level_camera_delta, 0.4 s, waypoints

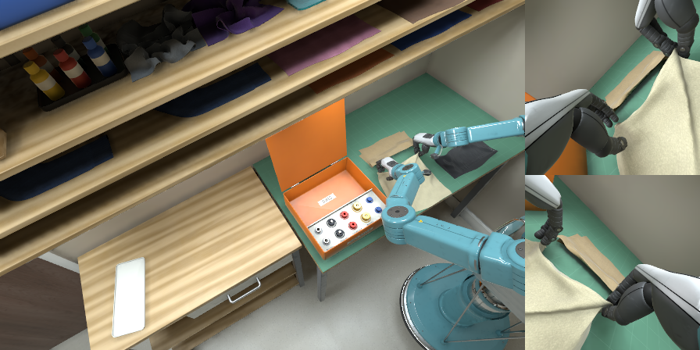R 508 1130 791, 0 100 0, -49 0 87, 0, tips 13 35 124, 17 47 124, 3 45 125. L 357 1142 703, -4 99 12, 36 13 -93, 31, tips 15 -24 124, 21 -70 126, 4 -70 125. Base. Camera 1178, -13 83 55, 99 16 0

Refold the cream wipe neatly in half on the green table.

R500500500t504516495i502488495m501495497 L470465501487496494501t500500500i500500500m500500500 B500500500
